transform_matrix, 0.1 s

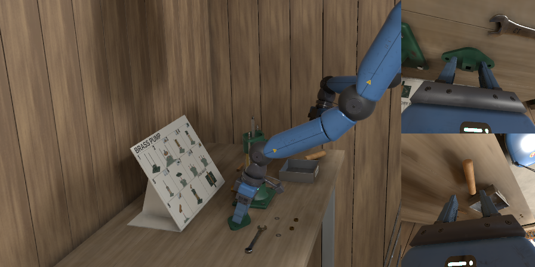R 459 -437 883, 21 31 -92, -82 57 0, 51. L 589 187 805, 34 -1 -94, 0 100 -1, 52. Base. Camera 126 1576 1497, 37 -89 -27, -93 -37 -6
right matrix: -0.525 -0.824 0.214 0.459 -0.762 0.567 0.314 -0.437 -0.380 0.002 -0.925 0.883; gripper: 0.051
left matrix: -0.941 -0.002 0.338 0.589 -0.004 1.000 -0.005 0.187 -0.338 -0.006 -0.941 0.805; gripper: 0.052
base: 0.000 0.000 0.000

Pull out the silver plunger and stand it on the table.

right matrix: -0.525 -0.824 0.214 0.459 -0.761 0.567 0.314 -0.438 -0.380 0.002 -0.925 0.883
left matrix: -0.941 -0.003 0.339 0.589 -0.005 1.000 -0.005 0.187 -0.339 -0.006 -0.941 0.805; gripper: 0.054
